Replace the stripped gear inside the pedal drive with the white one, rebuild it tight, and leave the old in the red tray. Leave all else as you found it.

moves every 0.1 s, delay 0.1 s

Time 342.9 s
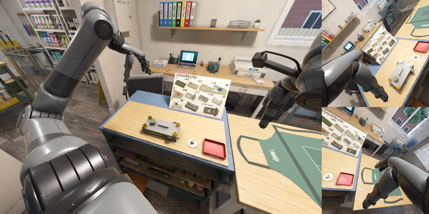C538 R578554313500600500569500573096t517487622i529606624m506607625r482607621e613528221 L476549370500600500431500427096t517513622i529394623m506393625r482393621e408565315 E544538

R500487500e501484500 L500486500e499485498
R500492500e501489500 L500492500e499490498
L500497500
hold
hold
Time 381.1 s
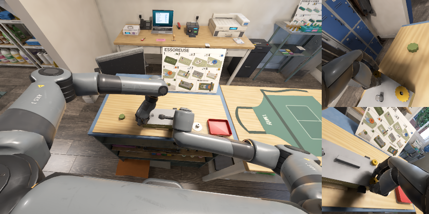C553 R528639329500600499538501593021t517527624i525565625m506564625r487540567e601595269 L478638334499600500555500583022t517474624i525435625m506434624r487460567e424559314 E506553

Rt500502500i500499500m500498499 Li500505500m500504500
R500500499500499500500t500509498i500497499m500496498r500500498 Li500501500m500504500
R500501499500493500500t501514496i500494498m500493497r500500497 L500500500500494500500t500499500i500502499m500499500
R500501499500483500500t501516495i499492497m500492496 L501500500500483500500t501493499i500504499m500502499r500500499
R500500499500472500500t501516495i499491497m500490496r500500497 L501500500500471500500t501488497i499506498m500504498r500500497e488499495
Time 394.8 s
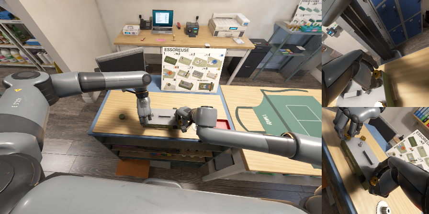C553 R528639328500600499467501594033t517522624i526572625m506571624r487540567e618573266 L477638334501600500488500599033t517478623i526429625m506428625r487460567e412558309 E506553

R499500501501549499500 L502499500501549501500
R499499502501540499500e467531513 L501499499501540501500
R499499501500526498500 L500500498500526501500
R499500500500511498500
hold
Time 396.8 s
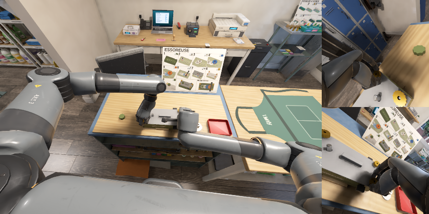C553 R528639329501600500517500599018t517528624i525562625m506562624r487540565e606590269 L478638334500600501538500593018t517472623i525437625m506437625r487460564e422558314 E506553

R501500498499454501500t501515496i499491497r500500497 L500500500500454500500r500500497
R501500498500452501500t501516496i499490497m500493497r500500497 L500500500500453499500t501490497
R501500499500452500500i499489497r500500497e516457502 L500500500500452499500t502488497i499507498m500507497r500500497e469496483
R501501499499452500500r500500497 L500500500500452499500t502487497m500508497
R501500499499456501500 L500500500500456500500t502486497i499508498r500500497
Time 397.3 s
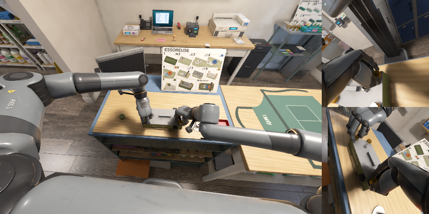C553 R528639329501600500435501576017t516529624i525563625m506562624r487540560e619569266 L478638334499600500452500588018t517472623i525438624m506437625r487460560e409557307 E506553

R501500499499463501500t502515495i499489496r500501498 L500500500500463500500r500499498
R502501499499467500500 L499500500500467499500t502486496r500499498e479491482
R502501500499468500500 L499500500501468499500
R502500500500468500500r500501499 L500500500501468500500
R502500500500466500500 L499501500501466500500t502487496m500509496r500499499
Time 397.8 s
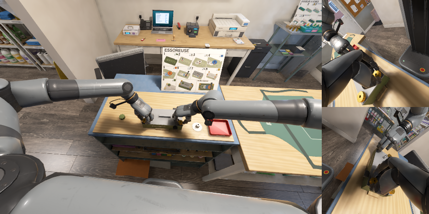C553 R529640329500600500401500517017t516529623i525563625m506562624r487541558e616550278 L478638334500600500407500537017t517471623i525437625m506437625r487459558e396553297 E506553

R501500500499463500500 L499501500501463500500
R501499500499463500500t502515496r500501499 L499501500500464500500
R501499500499466499500 L499500500500468500500
R501500500499468499500 L500500499500470500500
R501500500500468499500e479506519 L500501499501468500500e488524478
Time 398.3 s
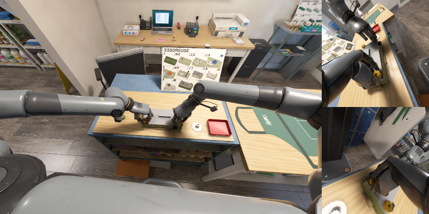C553 R529640329499600500412499453017t516529623i525562625m506562624r486543557e608555286 L478639334499600500404499472017t517471623i525437625m506437624r487458557e388549287 E506553

R501499500500465499500 L500500499501465500500
R501499500500460499500t502511497i499491497m500495498 L500500499501460500500
R501500501500457500500e469503520 L500501499501456500500
R501499501500455500500t502513497m500494498 L500500499501454501500
R500499501500453499500t502515496i499489497m500493497 L500500499501452501500
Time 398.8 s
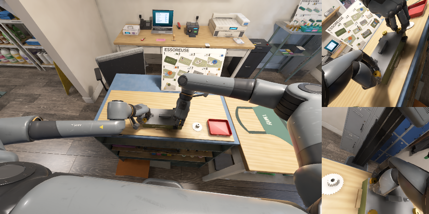C553 R529639329499600499468499405017t516529623i525562625m506563624r486543557e594558297 L478638334500600500449500414017t517471623i525438625m506437624r487458557e384565278 E506553

R500500500501452499500t502516496e471497514 L500500499501452501500e523544507
R500500500501455500500 L500500499500454501500
R500499500500463500500 L500500499500462501500
R500499500500473499500 L500500499500472501500e524524509
R500500500500486499500 L500500499500485502500
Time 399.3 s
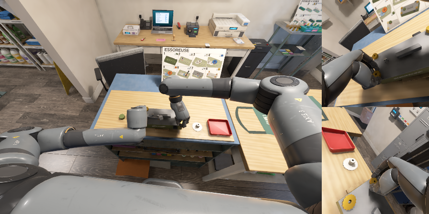C553 R529639330499600499546499411017t516529624i525562625m506562624r486543557e581558303 L478638334501600501527500404017t517471623i525438625m506438624r487458557e396587281 E506553

hold
Rt502513496i499491497m500495498
Rt502512497
Rt501508498i499494498m500497499 Lt501491498i500505498m500505498
R500499499t500502500i500499500m500499500 L500500499500501500500t500498500i500501500m500501500
Rt500499500i500501500m500501500 Lt500501500i500499500m500499500
Rt500499500i500502500m500502500 Lt500501500i500499500m500499500
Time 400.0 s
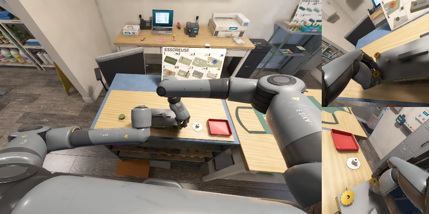C553 R529639330500600499552499415018t516528624i525562625m506562625r486543557e579557304 L478638334500600501534501406018t517472623i525437625m506437625r487458557e400590282 E506553

R500500500500504500500t500499500i500502500m500502500 L500500499500504501500t500502500i500498500m500498500
R500500500500515500500t500498500i500502500m500503500e505499498 L500500499500515500500t500502500i500498500m500498500
R500500500500527500500t500494500i501508500m500506500r500499502 L500500499500527500500t500506500i501492500m500493500r500501502
R500500500500538500500m500506500r500499505 L499500498500538500500r500501505
R501500500500546500500t501497500m500505500r500499505e523503490 L499500498500547500500t500503500i500495500r500501505
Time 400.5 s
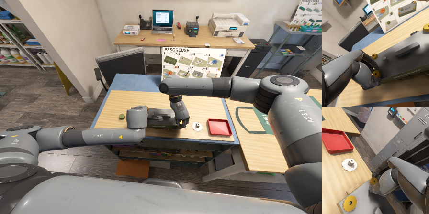C553 R529639330500600499532499405025t516525624i525566625m506566625r486542557e581557303 L478638334499600501513501401025t517475623i525433625m506433625r487458557e395585281 E506553

R501500500500550501500r500499505 L499499498500550499500r500501506
R501500500501550501500r500499505e534497483 L499499499499550499500r500501505
R502500499500547500500r500499505 L499499500499548499500r500501504
R501499499500544501500i500499499 L499498502500544499500
R500500499500538501500e528495479 L499498502500538499500r500500501
